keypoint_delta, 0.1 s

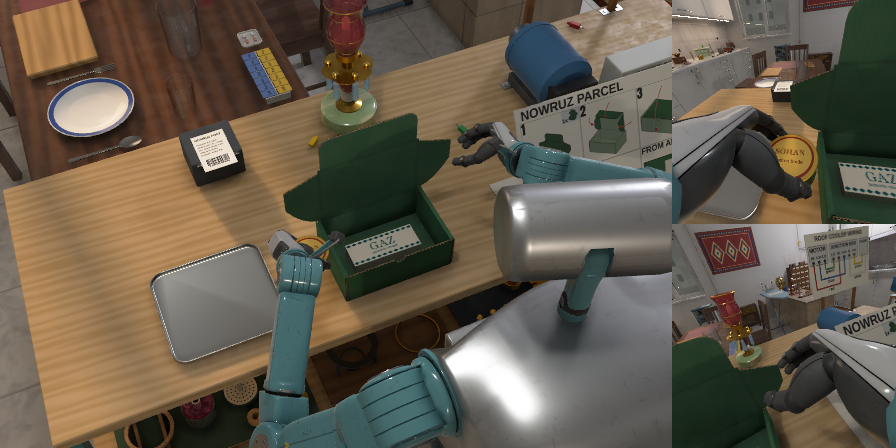R 203 1131 1083, -74 62 26, 33 0 94, 40, tips 15 19 124, 21 74 126, 4 74 125. L -103 1228 917, 36 82 44, 77 0 -64, 71, tips 15 0 124, 21 -86 125, 4 -85 125. Base. Camera 1367, -3 78 63, 100 4 0

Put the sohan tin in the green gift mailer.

R500500500502500504499500496t500499501i500499500m500500500 L546500525489499509512499491t501481501i499515499m500506499
